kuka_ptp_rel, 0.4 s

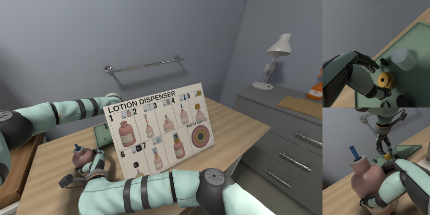R joints 95 -7 -83 75 159 73 -33, 461 347 63, 18 91 -36, 98 -19 1, 60, tips 13 4 104, 18 76 105, 4 76 106. L joints 105 59 -98 70 92 -82 114, 704 341 41, 0 0 -100, -67 -74 0, 50, tips 13 -8 105, 18 -71 105, 4 -71 105. Torso joints 137. Base. Camera 236 14 463, 83 12 -54, 13 -99 -3

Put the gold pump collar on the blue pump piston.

R: GRIP(44.8)
L: PTP_REL {A1 -2.02, A2 -1.03, A3 -0.12, A4 -0.76, A5 -1.92, A6 1.89, A7 0.56}
L: GRIP(50.0)
